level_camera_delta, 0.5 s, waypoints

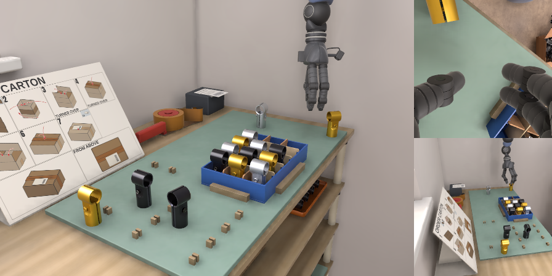R 318 334 1098, -1 97 -25, -4 -25 -97, 42, tips 0 -33 177, 15 31 178, -15 32 178. Base. Camera 470, 0 38 93, 100 1 0

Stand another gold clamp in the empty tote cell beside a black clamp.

R580506549501478499499t500500500i500500500m500500500 B500500500
